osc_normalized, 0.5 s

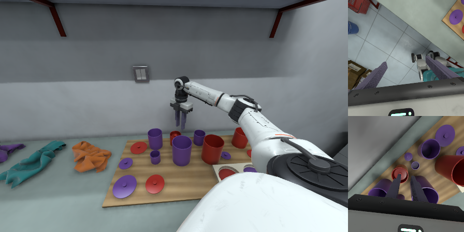R 493 -516 166, 0 0 -100, -100 5 0, 32. L 330 300 411, 0 0 -100, 0 -100 0, 128. Base. Head -47 31. Camera 131 -66 580, 58 -63 -51, -74 -68 0

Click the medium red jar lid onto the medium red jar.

[-0.591, -0.357, 0.081, 0.000, 0.000, 0.000, 0.50, 0.000, 0.000, 0.000, 0.000, 0.000, 0.000, -1.00, 0.000, 0.000, 0.000, 0.000, 0.000]
